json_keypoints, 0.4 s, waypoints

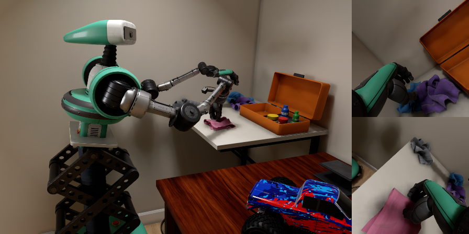R 604 -7 18, 5 -15 -99, 5 99 -14, 36, tips 15 22 124, 21 72 125, 4 73 125, -12 73 121, -28 75 109. L 817 188 146, 54 0 -84, -84 1 -54, 30, tips 15 -24 125, 21 -69 125, 4 -69 125, -12 -70 122, -28 -71 109. Base. Camera -102 -1298 498, 33 89 -31, 94 -35 1
{"right": {"points": [598.1, 10.3, 136.8, 603.2, -34.8, 22.3, 605.7, 20.2, 14.2], "thumb": [15.3, 21.6, 123.8], "index": [20.9, 71.8, 124.9], "middle": [4.0, 72.7, 125.2], "ring": [-12.2, 72.8, 121.3], "little": [-27.8, 74.7, 109.0]}, "left": {"points": [751.9, 188.3, 246.6, 795.6, 188.6, 132.0, 838.0, 188.2, 159.3], "thumb": [14.7, -23.8, 124.7], "index": [21.2, -69.4, 125.4], "middle": [4.4, -69.2, 125.3], "ring": [-12.3, -69.5, 121.9], "little": [-27.9, -71.4, 108.8]}, "base": [0.0, 0.0, 0.000]}

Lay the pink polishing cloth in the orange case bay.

{"right": {"points": [598.5, 9.1, 133.4, 603.4, -34.2, 18.6, 605.8, 16.8, 11.1], "thumb": [15.2, 25.7, 124.7], "index": [20.7, 68.5, 125.4], "middle": [4.0, 69.7, 125.2], "ring": [-12.2, 69.8, 121.3], "little": [-27.8, 70.7, 109.0]}, "left": {"points": [752.2, 188.2, 246.3, 795.7, 188.5, 131.6, 838.4, 188.1, 159.1], "thumb": [14.6, -24.0, 125.0], "ring": [-12.6, -69.3, 121.8], "little": [-27.8, -71.4, 108.7]}, "base": [-0.1, 0.0, 0.000]}
